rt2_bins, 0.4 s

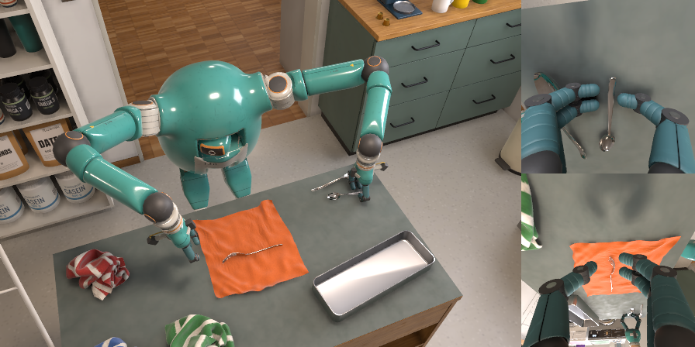R 542 -191 989, -1 26 -96, -100 1 1, 30, tips 0 -24 146, 12 23 147, -12 23 146. L 427 399 859, -1 0 -100, 99 -12 -1, 22, tips 0 20 129, 12 -19 131, -12 -19 131. Base. Camera 1252 -234 2101, -62 21 -76, 33 94 -1

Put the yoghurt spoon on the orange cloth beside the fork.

0 128 128 128 128 128 128 193 128 128 128 128 128 128 128 128 128 128 128 126 128 128 128 234 128 123 128 128 133 128 128 133 128 128 128 128
